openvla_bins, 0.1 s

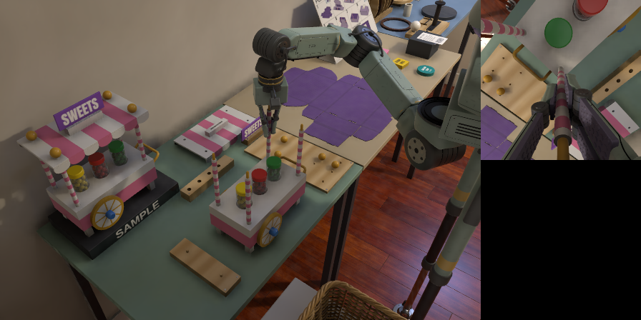R 80 -90 1161, 2 75 66, -99 8 -6, 9. Base. Camera 936, -3 -75 -66

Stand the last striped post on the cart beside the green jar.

128 129 129 128 128 128 0 128 128 128
